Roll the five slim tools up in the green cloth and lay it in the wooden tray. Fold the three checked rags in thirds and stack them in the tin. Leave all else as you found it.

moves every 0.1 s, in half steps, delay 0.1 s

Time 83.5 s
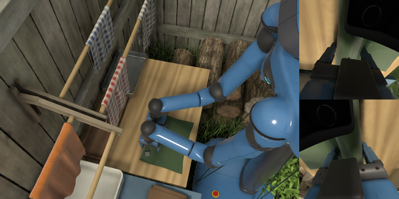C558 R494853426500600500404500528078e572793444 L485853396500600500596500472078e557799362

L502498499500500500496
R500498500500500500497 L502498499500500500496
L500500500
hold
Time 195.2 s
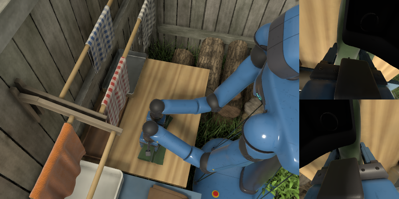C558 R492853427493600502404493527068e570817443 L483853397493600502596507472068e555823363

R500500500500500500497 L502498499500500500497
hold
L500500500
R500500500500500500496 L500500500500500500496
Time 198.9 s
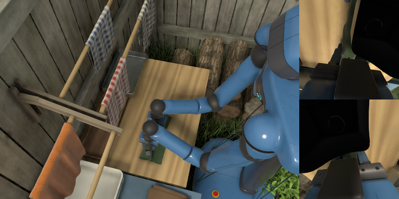C558 R492853426493600502404492526045e571817443 L483853398493600502596508473042e554823364

hold
hold
hold
hold
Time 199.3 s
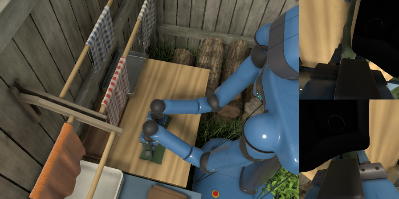C558 R492853426493600502404492526045e571817443 L483853398493600502596508473042e554823364

hold
hold
hold
hold
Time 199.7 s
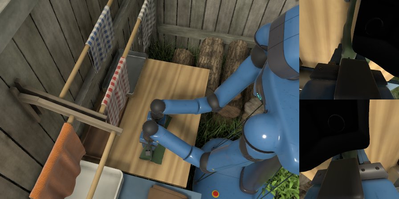C558 R492853426493600502404492526045e571817443 L483853398493600502596507473042e554823364

hold
hold
hold
hold
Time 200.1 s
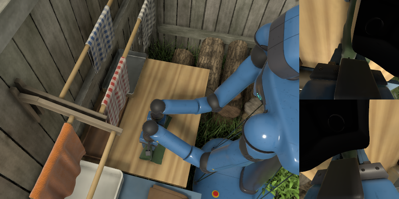C558 R492853426493600502404493526045e571817443 L483853398493600502596508473042e554823364

hold
hold
R496502501 L502500501502502499500
R496498501501502502500 L502498501
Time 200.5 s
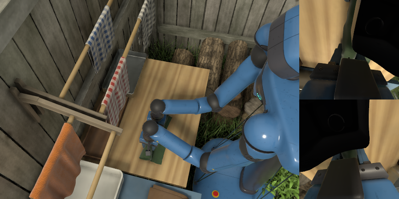C558 R492853426493600502404493526045e571817443 L483853398493600502596508473042e554823364

R494494502501502504500 L500492500501502502500
R494488502502502506500 L500486500501502504500
R494484502502502506500 L500480500502502506500
R496482501502502508505 L500478500502502508505
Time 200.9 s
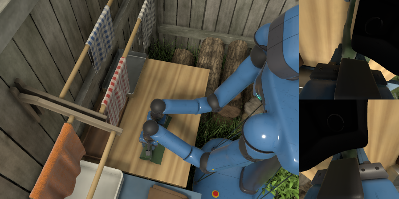C558 R492851426491600503404491526044e571817443 L483852398491600503596509473041e555823363

R496482501502502508505 L498480501502500508505
R494478502502500508500 L494480502502500508500
R490476503503500510496 L491476505503500510500
R487472504503500512500 L487474506503500512500
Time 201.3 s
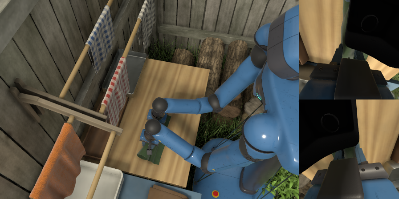C558 R491847427485599504405485527037e572818442 L482847398485599504595515472038e555823363

R483468505504500513496 L483470507504500513496
R481468506504500513500 L481468506504500513500
R487482504502500508496 L487480504502500508496
hold
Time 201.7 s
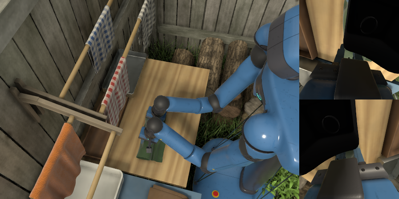C558 R487841428476597507407475527029e571818442 L479841399476597507593525473029e555823364

R501500502501500502496 L500500500500500500496
hold
R500498500500500500496 L502500499501500502496
R500498500
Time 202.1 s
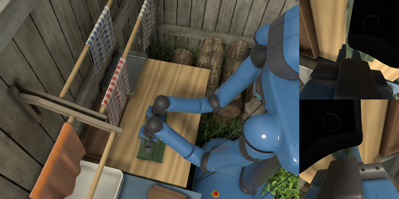C558 R487840428474596507407473527017e571818442 L478840399475597507593526473017e555823364

R500500500500500500496 L500500500500500500496
hold
R500500500500500500497 L500500500500500500496
hold
